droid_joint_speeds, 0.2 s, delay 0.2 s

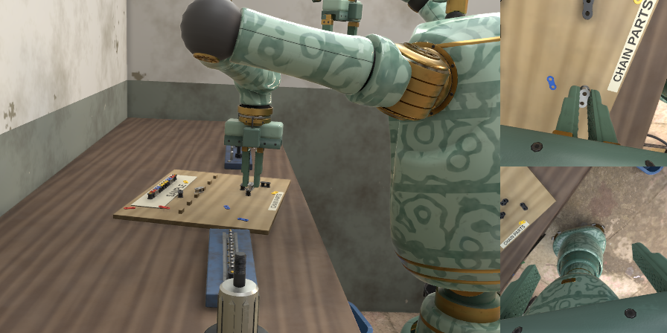R joints 142 33 -95 106 -92 120 -146, 395 -119 1171, 0 0 -100, 0 -100 0, 110. L joints 122 50 -118 129 118 -86 38, 399 207 916, 1 0 -100, -88 -47 -1, 11. Torso joints 265. Camera -229 1091 1205, 57 -79 -23, -81 -59 5

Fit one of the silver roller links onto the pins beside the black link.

[0.00, 0.00, 0.00, 0.00, 0.00, 0.00, 0.00, 0.00, 0.20, 1.01, -0.15, 0.33, -0.02, -0.41, -0.30, 0.93, 0.000]
